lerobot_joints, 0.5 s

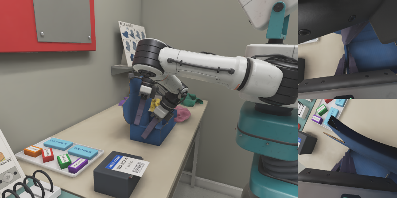R joints 90 2 -94 64 -85 68 -147, 543 103 91, 10 31 -95, 49 -84 -23, 0. L joints 100 21 -119 112 -122 74 -71, 495 104 41, 49 14 -86, 17 -98 -6, 11. Torso joints 381. Base. Camera 74 784 429, 50 -83 -27, -85 -52 3
{"right_j1.pos": 89.8, "right_j2.pos": 2.0, "right_j3.pos": -93.8, "right_j4.pos": 64.1, "right_j5.pos": -84.8, "right_j6.pos": 67.8, "right_j7.pos": -147.1, "right_grip.pos": 0, "left_j1.pos": 99.9, "left_j2.pos": 21.1, "left_j3.pos": -118.6, "left_j4.pos": 112.0, "left_j5.pos": -121.5, "left_j6.pos": 74.2, "left_j7.pos": -71.0, "left_grip.pos": 9, "t1.pos": 380.5, "forward.pos": 0.0, "left.pos": 0.0, "turn_left.pos": 0.0}

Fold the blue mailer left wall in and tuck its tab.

{"right_j1.pos": 88.2, "right_j2.pos": 1.5, "right_j3.pos": -94.5, "right_j4.pos": 62.6, "right_j5.pos": -85.2, "right_j6.pos": 66.8, "right_j7.pos": -148.1, "right_grip.pos": 3, "left_j1.pos": 98.5, "left_j2.pos": 20.2, "left_j3.pos": -119.5, "left_j4.pos": 110.5, "left_j5.pos": -122.0, "left_j6.pos": 73.7, "left_j7.pos": -71.2, "left_grip.pos": 6, "t1.pos": 379.5, "forward.pos": 0.0, "left.pos": 0.0, "turn_left.pos": 0.0}
